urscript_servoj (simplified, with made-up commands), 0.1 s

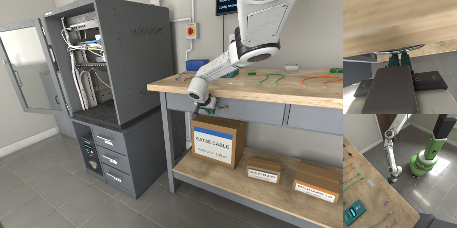R joints -48 70 -104 51 -147 51 -95, 577 662 32, 49 50 -72, 71 -70 0, 11. Torso joints 458. Camera 223 -163 386, 16 92 -37, 98 -20 -8
servoj([-0.8344, 1.2152, -1.8235, 0.8893, -2.5676, 0.8908, -1.6596])
rq_move(226)
set_torso([0.458])

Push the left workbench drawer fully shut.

servoj([-0.8437, 1.2194, -1.8148, 0.8579, -2.5646, 0.8747, -1.6760])
